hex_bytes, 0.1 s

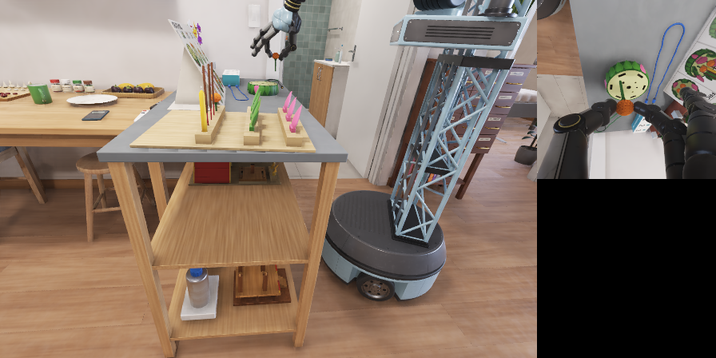R 33 45 1189, -26 89 38, -96 -18 -24, 25, tips 0 -27 176, 30 95 176, 0 21 178, -30 95 176. Base. Camera 1072, 2 48 87, 100 -5 0

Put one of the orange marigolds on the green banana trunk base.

7C080986C7BA7D47BDEF4800800800800800800800800800800800800800800800
